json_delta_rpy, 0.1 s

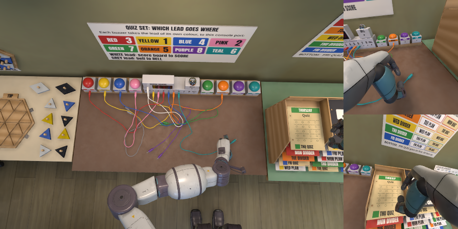R 659 -353 341, 0 20 -98, 91 -41 -9, 10, tips 24 37 133, 26 80 135, 9 54 92. L 622 13 56, 8 -43 -90, -98 -17 -1, 10, tips 24 -37 133, 26 -80 135, 9 -54 93. Base. Camera 544 338 1236, 22 0 -98, 2 -100 1

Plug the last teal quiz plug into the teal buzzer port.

{"left": {"position": {"x": 2.2, "y": -3.0, "z": -2.6}, "rotation": {"roll": 0.1, "pitch": 0.0, "yaw": 1.5}, "grip": 0.08}}
